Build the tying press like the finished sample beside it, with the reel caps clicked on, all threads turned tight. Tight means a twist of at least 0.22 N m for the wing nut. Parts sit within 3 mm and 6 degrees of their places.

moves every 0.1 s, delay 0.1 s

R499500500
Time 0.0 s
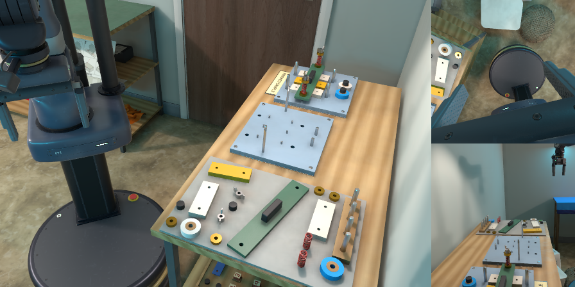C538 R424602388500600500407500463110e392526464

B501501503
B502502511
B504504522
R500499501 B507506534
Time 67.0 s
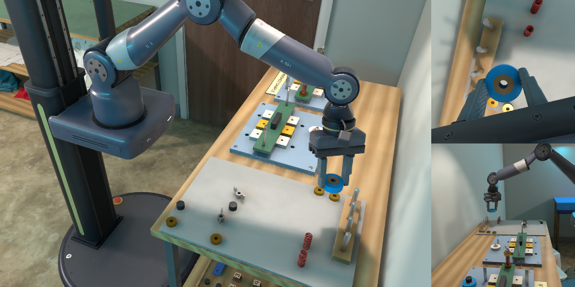C538 R567655417505596472402500480045e493560462

R504510553500494500500
R504510553500494500500
R504510552500494500500
R504510552501494500500
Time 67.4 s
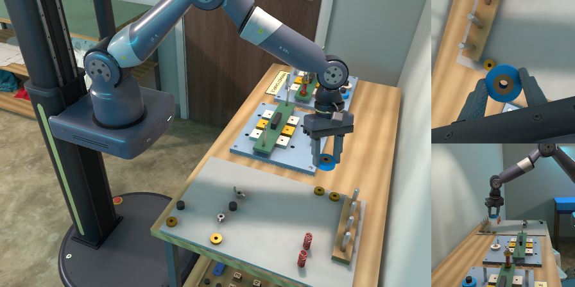C538 R568660440508596473404500471045e494558473

R504511553501493500500
R504511552500493500500
R504512552500494500500
R504511549501495500500
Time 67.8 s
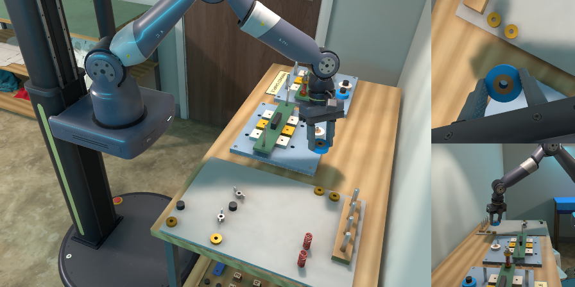C538 R570665463510596474408499462045e496559484

R503511544501495500500
R502511538500495500500
R502510528500496500500
R501508518
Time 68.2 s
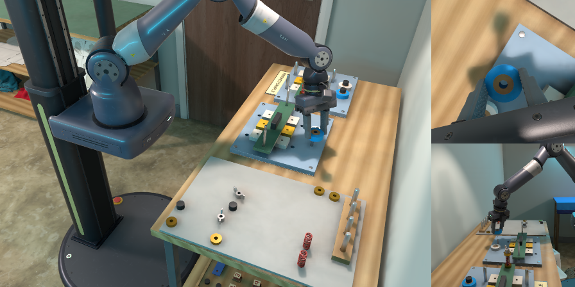C538 R571670481512596475411499455045e498561492

R500505509501499499500
hold
hold
hold
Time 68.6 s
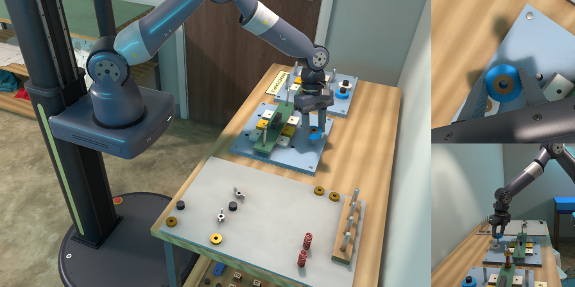C538 R571672485513596476411500454045e498562493

hold
hold
R498498499
R498498498
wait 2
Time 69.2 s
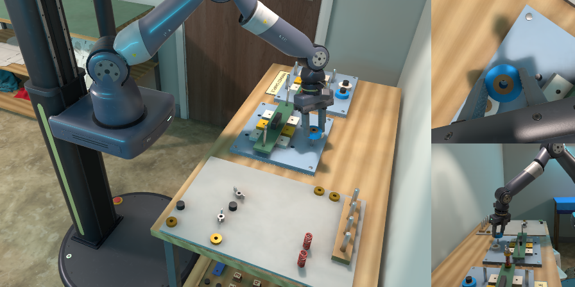C538 R571672484513596476411500454045e498562493

hold
R500500500499500500500
R501502500
R500504500
R499504500500500501500
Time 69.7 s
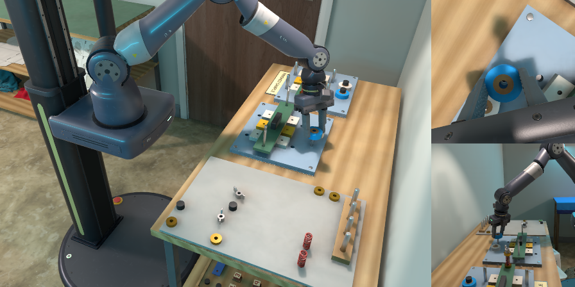C538 R572673484513596475411499454045e499563494

R499504500
R499505500500500500500
R499505499
R499505499
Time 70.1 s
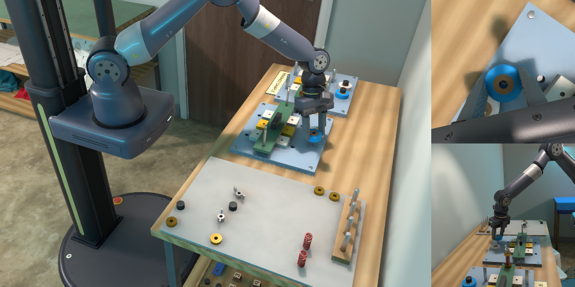C538 R572676485512596475411499454045e500565494

R499505500
R499505500
R499504500
R499504499
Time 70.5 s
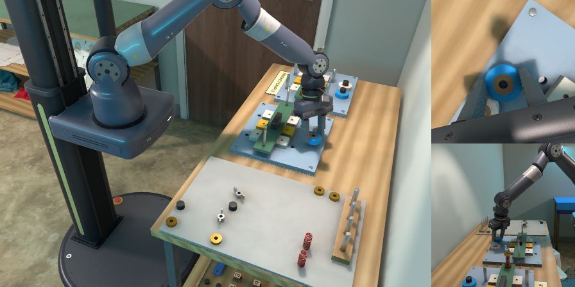C538 R572678485512596475411499454045e501566494

R498505499
R498505499
R499505500
R499504500
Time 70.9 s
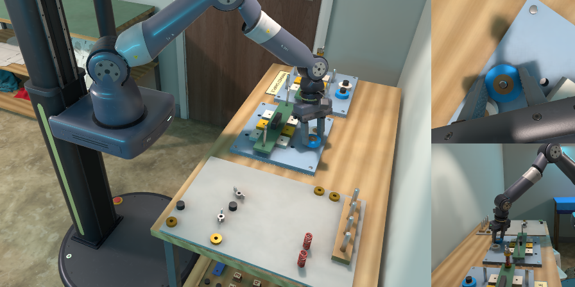C538 R572681484512596475411499454045e502568494

R499504500
R499504499
R499503499
hold
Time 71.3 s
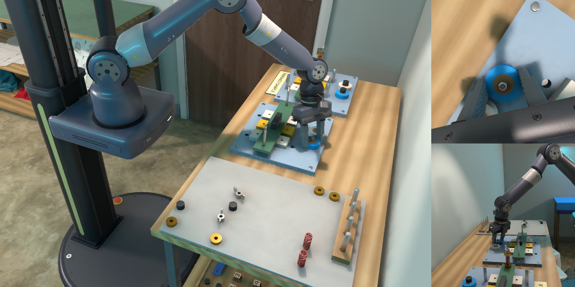C538 R572683484512596475411499454045e502569494

hold
hold
R499500499500500500513
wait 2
R499498500
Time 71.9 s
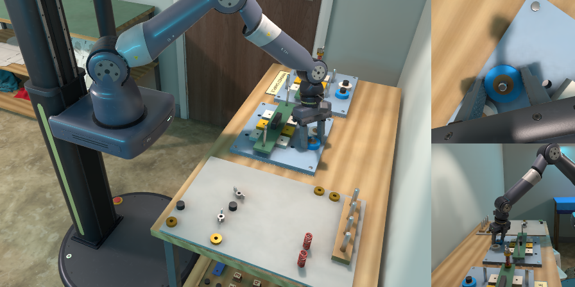C538 R572683484512596475411499454058e502569494

hold
hold
hold
R499493499
R498486499
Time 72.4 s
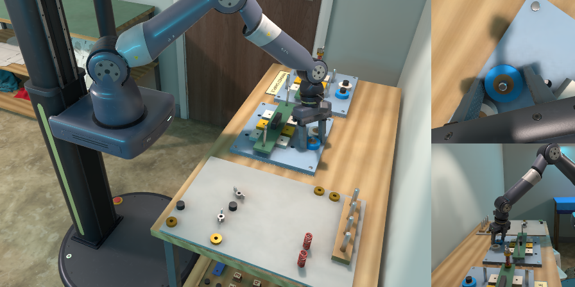C538 R572683485512596475411499454058e502568494

R498477499
R497470498
R486472488502498501500
R475478476503495501500
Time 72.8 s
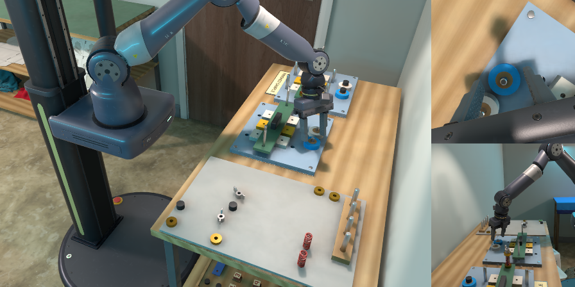C538 R571673484512596475411499453058e497561492

R466487466504493502500
R462495464504493502500
R461500463504493502500
R461502462504493503500
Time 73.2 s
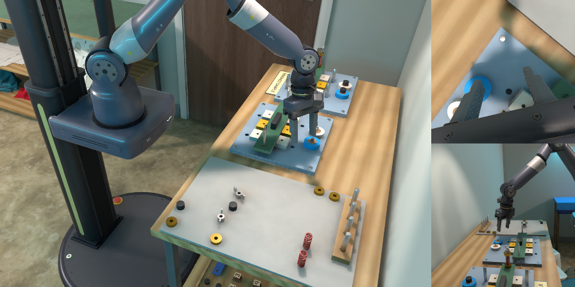C538 R557668470512598482416500445058e489551482

R461504462504493503500
R461504463504493503476
R460504463504493503500
R462505463504493503500
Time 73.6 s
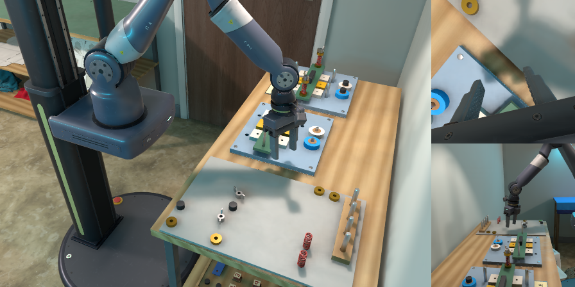C538 R541670453509599489423500436054e482546471

R462506463503492503500
R462505464503492503500
R461506464503493504500
R461507463503493504500
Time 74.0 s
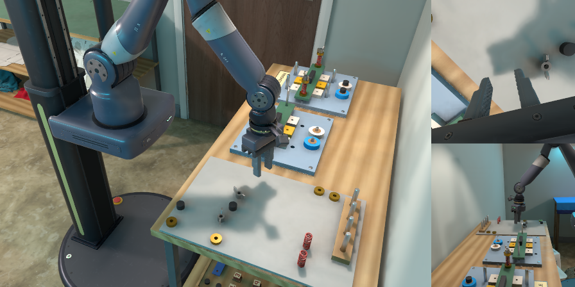C538 R525672437506600495430500428034e476545460

R465507467503493503500
R470507472502494503500
R478508479501496502500
R486508486501498502500
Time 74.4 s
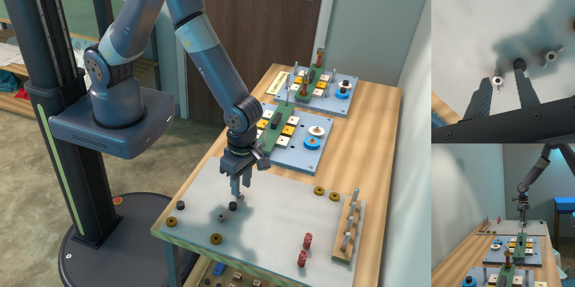C538 R512676423501600499437500422034e473547451

R493504493
hold
hold
hold
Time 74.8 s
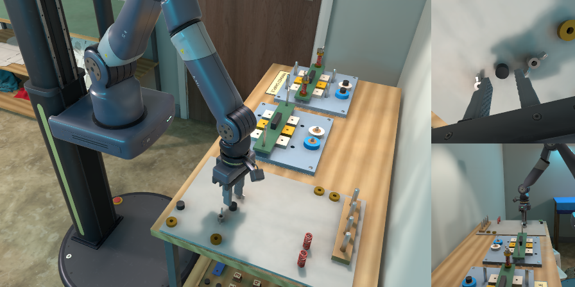C538 R509677420500600500438500421034e473548449

R499500501
hold
R500504501
R501513501500499499500
R501518500
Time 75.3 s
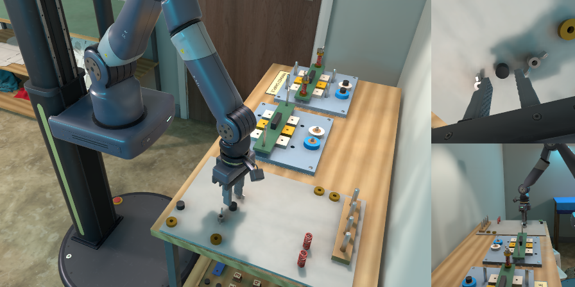C538 R509679421500600500438500421034e474549448

R499519500
R499513500
R499505500
hold
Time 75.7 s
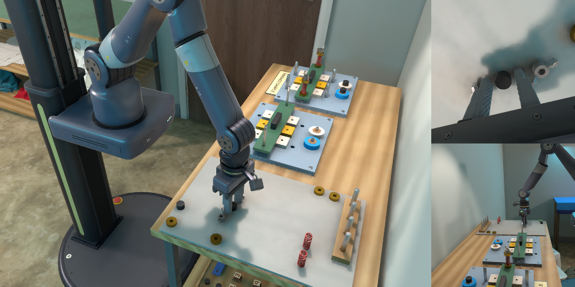C538 R509686421501600500439501421034e477553446

hold
R500500501500500500466
hold
hold
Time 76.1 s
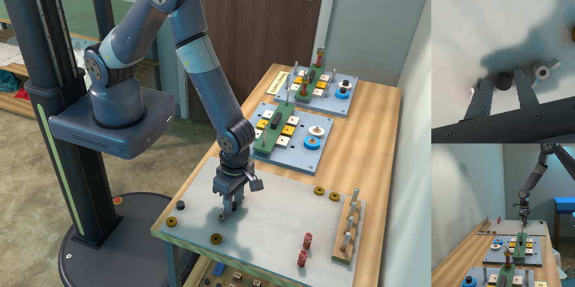C538 R510686421501600500439500421024e477553446

R499499500
hold
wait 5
R500500501
hold
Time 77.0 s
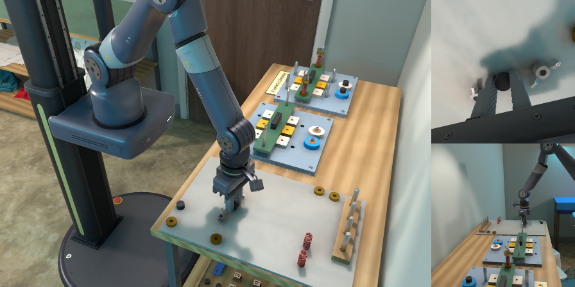C538 R510686421501600500439500421021e477553446

hold
hold
R499492500
R500483501
R506471507
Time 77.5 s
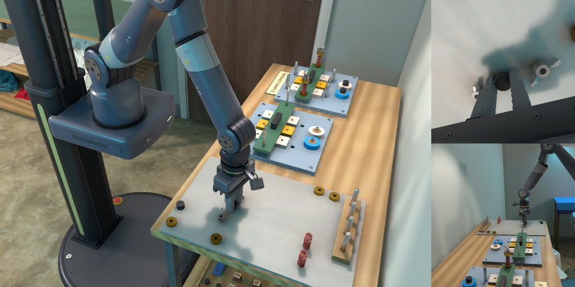C538 R510683421501600500439500421021e475551448

R513465515500499500500
R522468525500497500500
R528477533500496500500
R533486537500496500500
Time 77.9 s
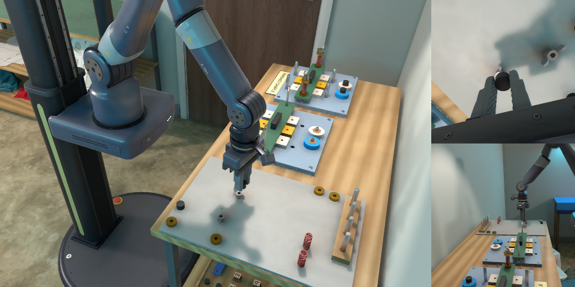C538 R518670431500600500442500419021e473544458

R534491538500497500500
R534495538500497500500
R533498538501496500500
R534500539501496500500
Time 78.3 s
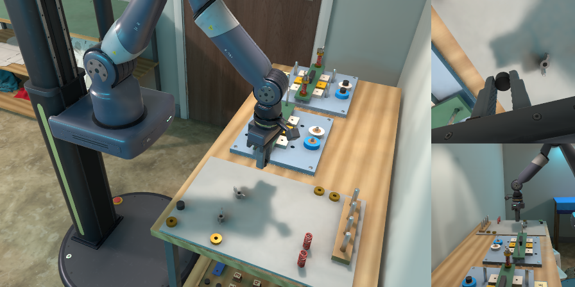C538 R533668448500600499446499416021e480546467

R534501538500496499500
R534501538500496499500
R533502537501496500500
R534502537501496500500
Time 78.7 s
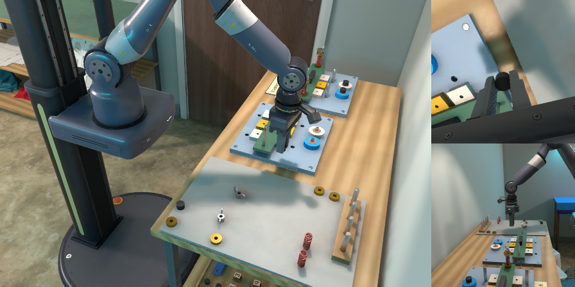C538 R548669465500600500451499413021e488551476

R533502537500496499500
R534502539500496499500
R533503538500497500500
R532503536501497500500
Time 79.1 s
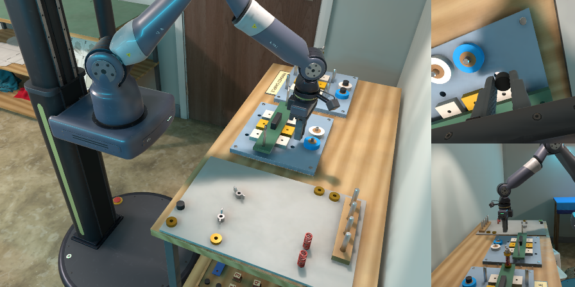C538 R562670482500600499456499410021e496558485

R531503535501496499500
R528504531500497499500
R524505527500497499500
R518505520
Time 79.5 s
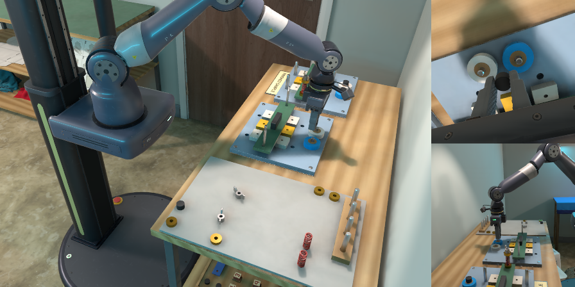C538 R574672496500600499460499408021e502568492

R511505513
R505503506500499500500
hold
hold
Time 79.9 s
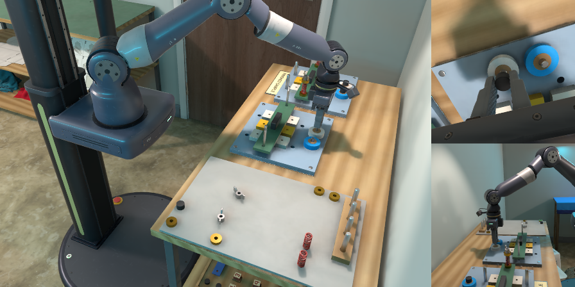C538 R578674500500600499462499408021e504572494

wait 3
R498498499
hold
hold
R499499499
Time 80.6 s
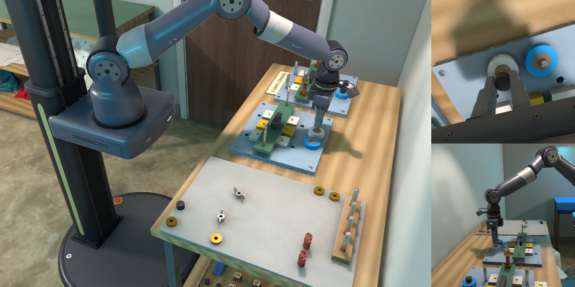C538 R578674499500600499462499408021e504572494

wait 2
R499501500501500499500
R499504500
R498505499
R498505499
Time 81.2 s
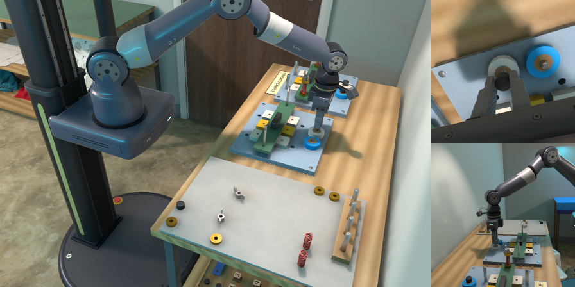C538 R578676500501600500462500408021e505573494

R499504500
R499504500
R499505500
R498505499
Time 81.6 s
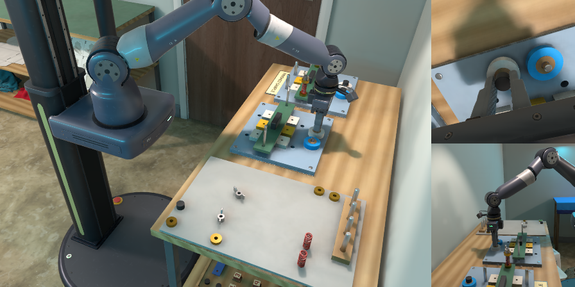C538 R578678500501600500462500408021e505574494

R499505499
R499504499
R499506500
R498508500
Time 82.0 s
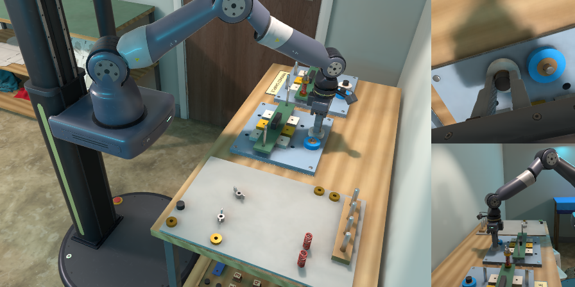C538 R578679500501600500462501408021e506575494

R498510500
R499512499
R499514499
R499516499
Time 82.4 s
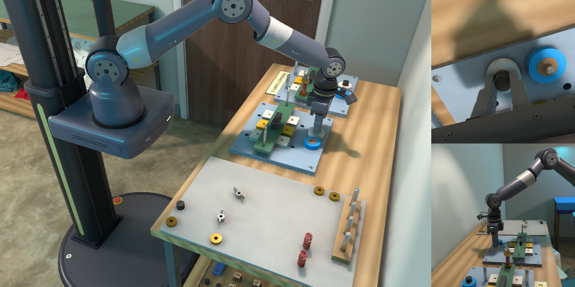C538 R578680500501600500462501408021e506575494

R499517499
R500500500500500500500
R499500500
hold
